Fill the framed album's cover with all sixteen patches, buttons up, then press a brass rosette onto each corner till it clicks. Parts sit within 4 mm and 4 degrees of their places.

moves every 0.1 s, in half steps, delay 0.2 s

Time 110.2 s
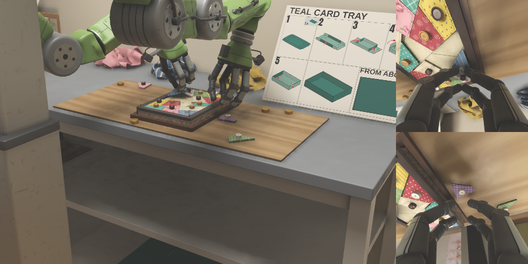C522 R517605568472594480557500418021t518481646i518518647m482518647r482482646e498542512 L489604606525594521442497582008t518511646i518487646m482493646r482507646e418568544

R499530497500502500500 L505502494514498525500
R499532497 L504502496511498519500
R499528497t500503500i500497500m500497500r500502501 L502502496505500512500
R498516499t500505500i500495500m500494500r500504501
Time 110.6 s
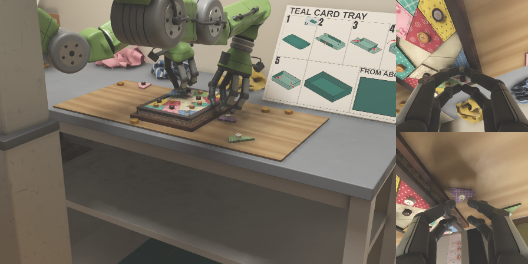C522 R517611568471594480556500417021t518481646i518518647m482518647r482482646e499545512 L490604605510595529443481580008t518511646i518487646m482493646r482507646e423566544

R498508499i500495500r500504500
Rt500505500i500495500m500494500r500506500
Rt500505500i500495500m500494500r500506500
Rt501500500i500495500m500494500r500505500
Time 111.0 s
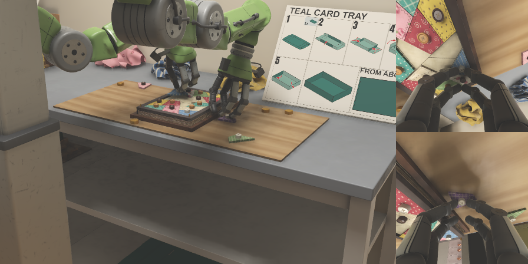C522 R517613568472594481556500417013t518486647i518515647m482512647r482486647e499546513 L490604605508595530444479580008t518511646i518487646m482493646r482507646e424566544

Rt500499500i500499500m500494500r500506500
R497504496r500506500
Rt500503499i500497499m500497499r500502499
Rt500504499i500496499m500497498r500502498
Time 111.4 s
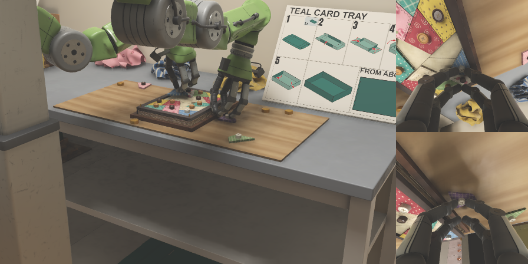C522 R518613568472594481556500417012t518486647i518514647m482506647r482492647e499546513 L490604605508595530444479580008t518511646i518487646m482493646r482507646e424566544

Ri500495499m500496498r500502498
hold
Rr500503499 L498500499
hold
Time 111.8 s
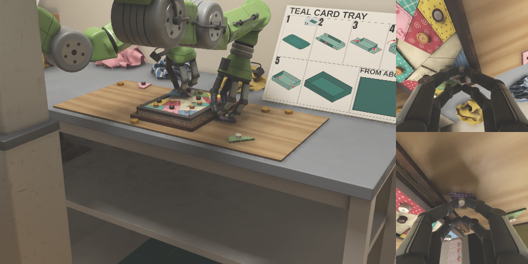C522 R517613568472594481556500417011t518487647i518514647m482505647r482492646e499546513 L490604605508595530444479580008t518511646i518487646m482493646r482507646e424566544

hold
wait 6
L500500500
L500504500
L500506500
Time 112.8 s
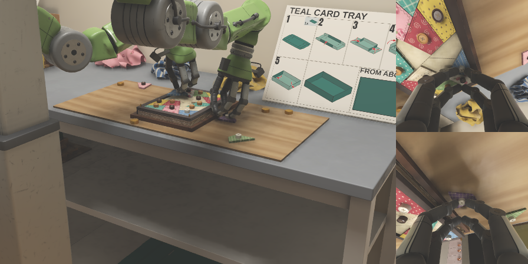C522 R517613568472594481556500417011t518487647i518514647m482505647r482492646e499546513 L490605605508595530444479580008t518511646i518487646m482493646r482507646e424566544

L499506502
L498504504
L496502503
L497502501
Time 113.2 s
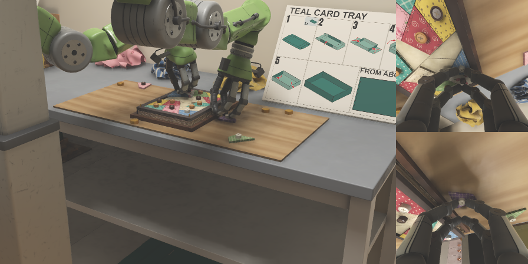C522 R517613568472594481556500417011t518487647i518514647m482505647r482492646e499546513 L490606606508595530444479580008t518511646i518487646m482493646r482507646e424566544

hold
hold
hold
R497500496 Lt500499500i500501500m500501500r500499500
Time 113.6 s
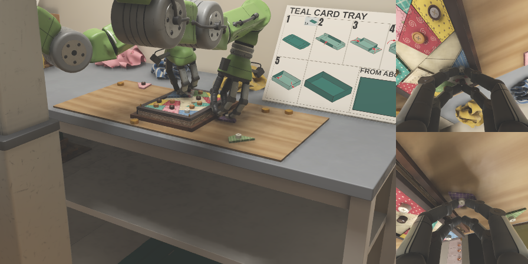C522 R517613568472594481556500417011t518487647i518514647m482505647r482492646e499546513 L490606606508595530444479580008t518511646i518487646m482493646r482507646e424566544

R497496496 Lt500501500i500501500m500501500r500499500
R496484498500502500500 Li500499500m500499500r500501500
R496470500502506501500 L498498499t500502500i500498500m500498500r500502500
R490462502502516501500 L498496499t500502500i500497500m500497500r500503500
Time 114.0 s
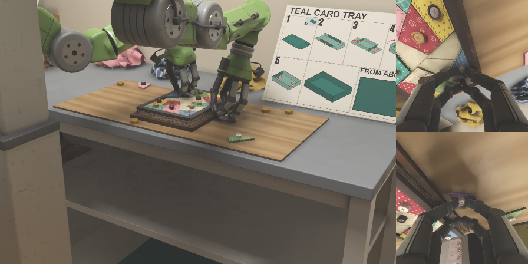C522 R517610568472594481555500417010t518487647i518513647m482505647r482492646e498546512 L490606606508595530444479580009t518512647i518487646m482492646r482508646e424566544

R482462504500526500500 L498492499t500503500i500496500m500496500r500504500
R475464510498534499500 L497486501t500505500i500494500m500492500r500508500
R467468512500536500500 L493480505500502500500i500496500m500492500r500508500
R458478517500538500500 L484482519496504498500i500499501m500494501r500506501
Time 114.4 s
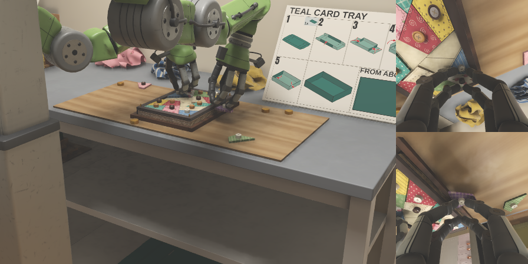C522 R514604570469594487540500408010t518487647i518513647m482505647r482492646e497545510 L490605606508595530444479580016t518515647i518483646m482488646r482512646e424566544

R453490519499540502500 L470490537492508498500m500496501r500504501
R450496520499540502500 L455496558492510498500i500501500
R449498521500540500500 L443498577490512497500
R452500520500540500500 L434498590490512497500
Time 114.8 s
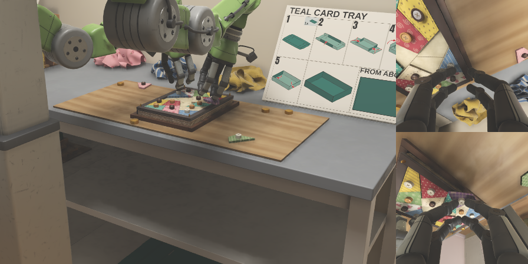C522 R503601575466594497508500400010t518487647i518513647m482505647r482492646e493550507 L483603616511596524449484584020t518518647i518482647m482482647r482518647e422564549

R453500519500540500500 L429498596490512497500
R455498518502540501500 L430498595491512500500
R461500516502540501500 L433498589491512500500
R469500513499540502500 L442500576491512500500
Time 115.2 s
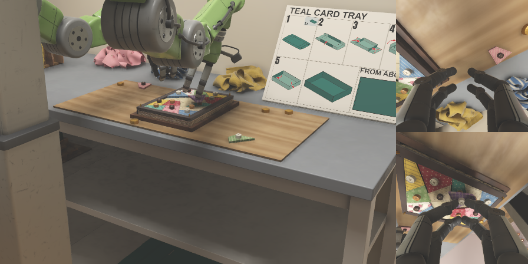C522 R494601581467594508478501402010t518487647i518513647m482505647r482492646e489556505 L469603637513598515457492590020t518518647i518482646m482482647r482518647e420560562

R475500510499538502500 L453500562492512498500
R482504509502532501500 L467502544492510498500
R489510504502526501500 L479506528494508499500
R496508500500516500500 L488506514497506501500
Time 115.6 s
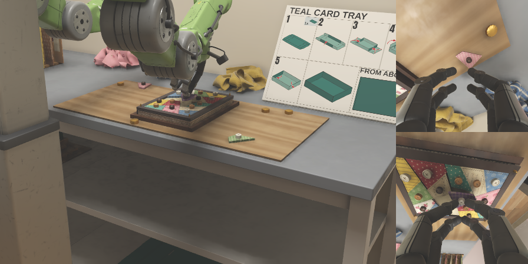C522 R489601583470594515456500410010t518487647i518513647m482505647r482492646e486561502 L461604649515599507464499593020t518518647i518482646m482482647r482518647e418552575

R498506499500508500500 L496506504
Rt500502500i500497499
R499502497t500501500
Rt500503501i500497501m500499500r500504500
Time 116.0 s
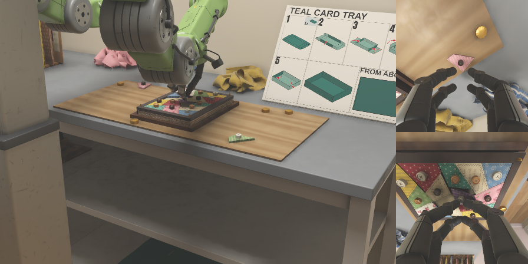C522 R489603584471594518449500414003t518490646i518509646m482505647r482492646e485562501 L460605651515599505466500594020t518518647i518482646m482482647r482518647e418550578

Rt500504500i500497501
Rt500504500i500497501
Rt500502499i500497499m500495498r500505498
Rt500502499i500496498m500494498r500505498
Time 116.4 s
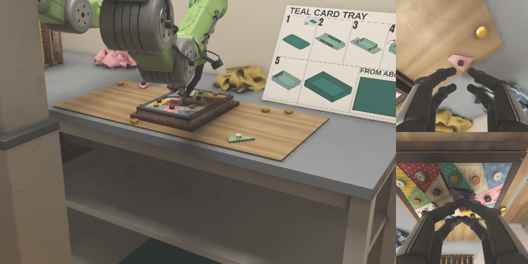C522 R488603584471594518449500414000t518493647i518507647m482507647r482493647e485562501 L460605651515599506466500594020t518518647i518482646m482482647r482518647e418551577

Rt500503499r500505498
Rt500503499r500505498
hold
hold
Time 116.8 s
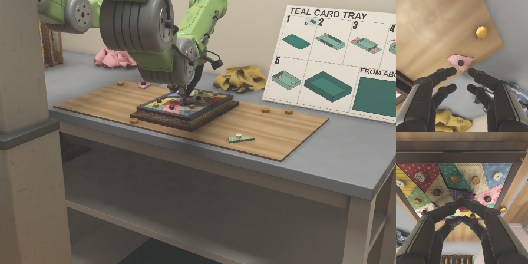C522 R488603584471594518449500414000t518493647i518506647m482506647r482493647e485562501 L460605651515599506466500594020t518518647i518482646m482482647r482518647e418551577

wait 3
Rm500495498
Rt500502499m500496498r500504498
Rt500498500i500501500m500500499r500499499
Rt500492500i500508500m500508499r500492499
Rt500489500i500512500m500513499r500488499
Rm500512500r500489500
hold
Rm500503500r500498500
hold
